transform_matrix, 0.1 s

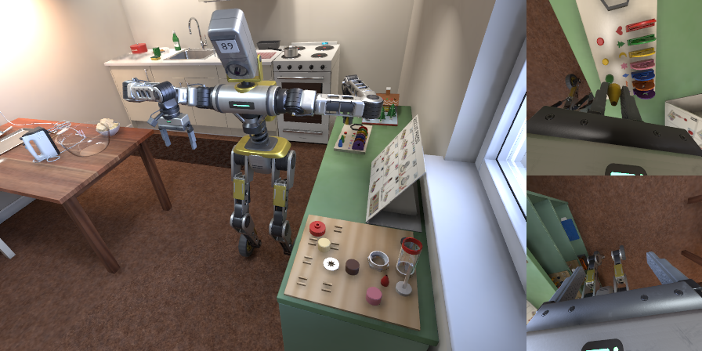R 373 -155 306, 0 0 -100, 0 -100 0, 110. L -263 409 134, 0 0 -100, 47 88 0, 23. Base. Camera 1154 533 831, -74 -33 -59, -34 93 -10
right matrix: 1.000 0.000 -0.001 0.373 0.000 -1.000 0.001 -0.155 -0.001 -0.001 -1.000 0.306; gripper: 0.110
left matrix: -0.883 0.469 0.004 -0.263 0.469 0.883 -0.005 0.409 -0.006 -0.002 -1.000 0.134; gripper: 0.023
base: 0.000 0.000 0.000

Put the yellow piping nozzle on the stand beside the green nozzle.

left matrix: -0.877 0.481 0.000 -0.291 0.481 0.877 0.003 0.389 0.002 0.003 -1.000 0.126; gripper: 0.021
